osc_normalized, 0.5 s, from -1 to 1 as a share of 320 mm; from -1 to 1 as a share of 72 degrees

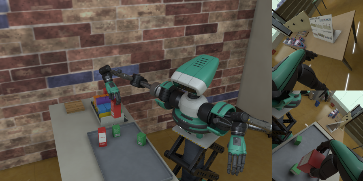R 354 -409 1109, 0 0 -100, 17 99 0, 46, tips 14 16 124, 23 77 126, 6 77 125, -10 43 56, -22 42 51. L 300 402 1086, -1 1 -100, -87 -50 0, 96, tips 15 12 123, 21 -106 124, 4 -106 125, -13 -107 122, -28 -104 102. Base. Camera 1226 781 1914, -60 -67 -44, -75 67 0

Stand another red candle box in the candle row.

[0.000, 0.000, 0.000, 0.000, 0.000, 0.000, 0.34, 0.000, 0.000, 0.000, 0.000, 0.000, 0.000, 0.000, 0.000, 0.000, 0.000, 0.000, 0.000, 0.000, 0.000, 0.000, 0.000, 0.000, 0.000, 0.000, 0.000, 0.000, -1.00, 0.000, 0.000, 0.000, 0.000, 0.000, 0.000, 0.000, 0.000, 0.000, 0.000, 0.000, 0.000, 0.000, 0.000, 0.000, -0.033, -0.159, -0.018]
